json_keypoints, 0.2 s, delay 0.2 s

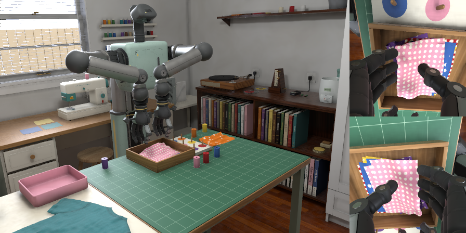R 365 -262 105, 0 0 -100, -100 3 0, 31, tips 0 -25 145, 23 23 146, 0 23 146, -23 23 147. L 366 -125 104, 0 -1 -100, 100 -3 0, 31, tips 0 25 145, 23 -24 147, 0 -23 147, -23 -24 147. Base. Camera 1536 -1150 624, -70 66 -27, 69 72 -4
{"right": {"points": [365.4, -261.3, 224.9, 390.3, -262.5, 104.8, 339.7, -261.2, 104.9], "thumb": [0.0, -25.2, 144.9], "index": [23.0, 23.2, 146.3], "middle": [0.0, 23.2, 146.5], "ring": [-23.0, 23.3, 146.9]}, "left": {"points": [365.9, -123.9, 224.1, 391.3, -125.9, 104.1, 340.8, -124.5, 104.0], "thumb": [0.0, 25.1, 145.3], "index": [23.0, -23.6, 146.9], "middle": [0.0, -23.2, 147.0], "ring": [-23.0, -23.6, 146.6]}, "base": [0.0, 0.0, 0.000]}

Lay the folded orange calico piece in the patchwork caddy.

{"right": {"points": [366.7, -250.1, 225.6, 389.5, -251.3, 105.5, 343.0, -250.1, 105.7], "thumb": [0.0, -21.5, 144.4], "index": [23.0, 22.2, 146.3], "middle": [0.0, 21.1, 146.5], "ring": [-23.0, 21.4, 146.9]}, "left": {"points": [367.9, -112.8, 225.1, 390.2, -114.7, 105.2, 345.9, -113.6, 105.1], "thumb": [0.0, 20.0, 143.8], "index": [23.0, -20.5, 145.9], "middle": [0.0, -20.1, 146.0], "ring": [-23.0, -22.1, 146.6]}, "base": [0.0, -0.1, 0.000]}
